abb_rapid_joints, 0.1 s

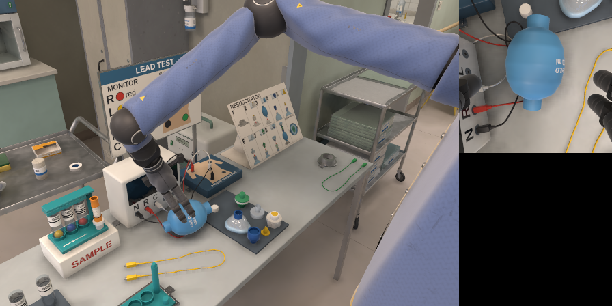R joints 102 -9 -130 78 -76 14 7, 789 65 164, 7 -42 -91, -97 20 -17, 126, tips 0 -73 177, 15 75 179, -15 75 179. Torso joints 808. Base. Camera 31 584 862, 61 -61 -50, -69 -72 2
MoveAbsJ [102.3,-9.4,-129.8,78.4,-76.3,13.8,6.7], vmax, fine, tool0;
g_MoveTo 125.6;
Set_thumb [0.0,-73.4,177.1];
Set_index [15.2,74.8,178.6];
Set_middle [-15.2,74.7,178.7];
Set_torso [807.9];
Set_base [0.0,0.0,0.0];

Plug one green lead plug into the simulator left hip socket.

MoveAbsJ [99.8,-10.1,-131.7,76.0,-76.5,13.2,5.9], vmax, fine, tool0;
g_MoveTo 122.5;
Set_thumb [0.0,-74.4,177.1];
Set_index [15.2,73.8,178.6];
Set_middle [-15.2,73.7,178.7];
